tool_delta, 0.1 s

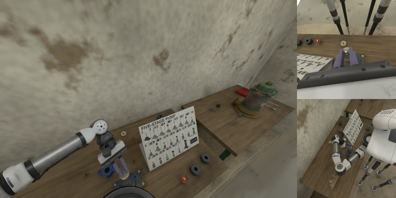R -110 521 148, 49 70 -53, -73 0 -68, 17. Base. Camera 736, 0 61 79, 100 0 0

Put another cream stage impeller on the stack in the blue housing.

R469500531500499500483 B500500500
